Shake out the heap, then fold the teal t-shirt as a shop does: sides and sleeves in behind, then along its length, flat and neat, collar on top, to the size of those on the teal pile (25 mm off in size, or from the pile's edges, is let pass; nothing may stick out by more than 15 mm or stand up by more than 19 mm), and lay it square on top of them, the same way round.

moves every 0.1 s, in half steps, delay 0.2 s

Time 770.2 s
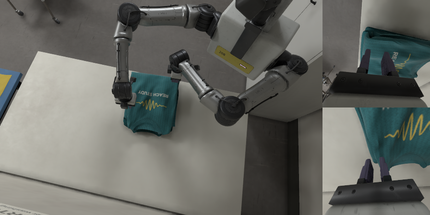C570 R465749345500600500599500486020e469681422 L527746383500600500485500401030e575692318

R498518476
R499522483
R498524488
R498526491
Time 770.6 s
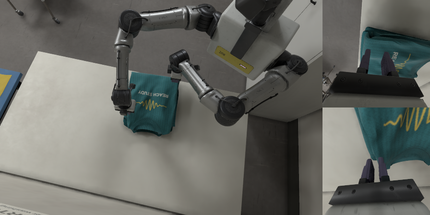C570 R464753337500600500599500485015e471682415 L527746383500600500485500401030e575692318

R499532493
R499538493
R499540496
R500534497
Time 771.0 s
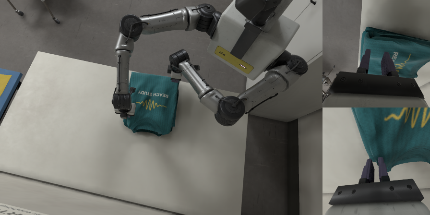C570 R463759335500600500599500485015e471686412 L527746383500600500485500401030e575692318

R500526500e502506490
R500516500e502502496
hold
hold
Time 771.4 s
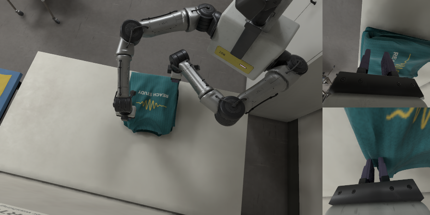C570 R463766334500600500599500485015e472689410 L527746383500600500485500401030e575692318

R500492500
R501484502
R500472506
R499464511
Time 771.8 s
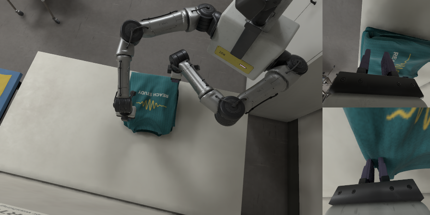C570 R463766334500600500599500485015e472689410 L527746383500600500485500401030e575692318

R498466523
R500476534
R501488541
R504498541e491488536
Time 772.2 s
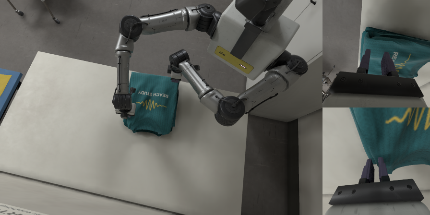C570 R463760336500600500599500486015e471686414 L527746383500600500485500401030e575692318

R504514536
R502524527
R501534520
R502532509
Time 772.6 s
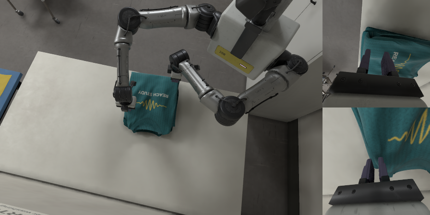C570 R464759345500600499599500486015e469684421 L527746383500600500485500401030e575692318

R500524503
R500516500
hold
hold
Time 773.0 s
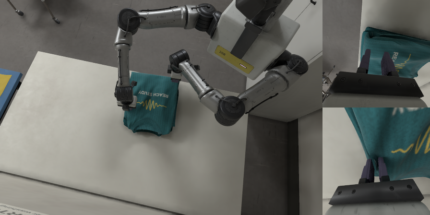C570 R464765347500600500599500485015e468687423 L527746383500600500485500401030e575692318

R500492500
R501482502
R500472506
R499468511
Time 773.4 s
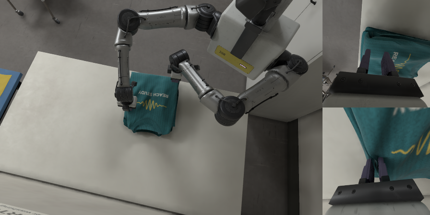C570 R464766348500600500599500485014e468687423 L527746383500600500485500401030e575692318

R501470523
R506476535e497482534
R507488542
R505500543
